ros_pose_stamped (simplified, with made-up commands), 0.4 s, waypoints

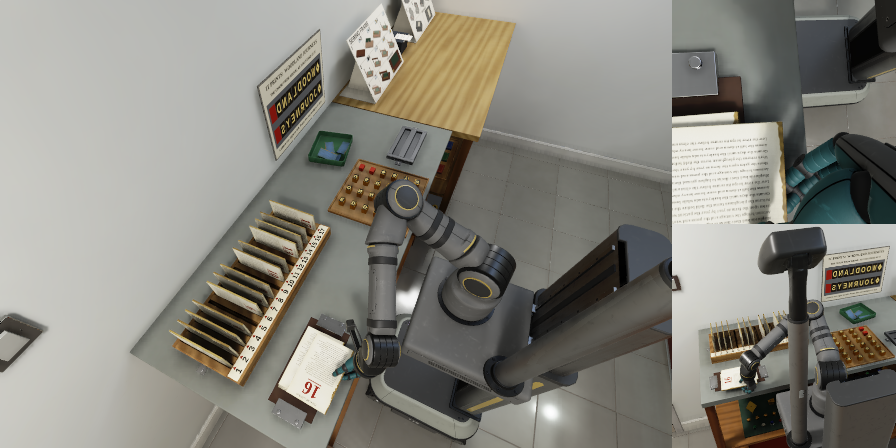R 293 310 26, 63 48 -61, -48 -37 -79, 17, tips 13 24 105, 17 53 106, 3 54 105. Base. Camera 204 453 887, 28 -52 -81, -90 -43 -4
pose: {position: {x: 0.2931, y: 0.3103, z: 0.0262}, orientation: {x: -0.805, y: 0.394, z: -0.197, w: 0.397}}
gripper: {position: 0.0169}
thumb: {thumb_x: 0.0125, thumb_y: 0.0239, thumb_z: 0.1045}
index: {index_x: 0.0173, index_y: 0.0528, index_z: 0.1058}
middle: {middle_x: 0.0035, middle_y: 0.0541, middle_z: 0.1050}
base: {forward: 0.0000, left: 0.0000, turn_left: 0.000}

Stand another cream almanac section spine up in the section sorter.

pose: {position: {x: 0.2968, y: 0.3111, z: 0.0277}, orientation: {x: -0.805, y: 0.394, z: -0.198, w: 0.398}}
gripper: {position: 0.0061}
thumb: {thumb_x: 0.0126, thumb_y: 0.0318, thumb_z: 0.1045}
index: {index_x: 0.0173, index_y: 0.0518, index_z: 0.1048}
middle: {middle_x: 0.0035, middle_y: 0.0476, middle_z: 0.1049}
base: {forward: 0.0000, left: -0.0001, turn_left: 0.000}
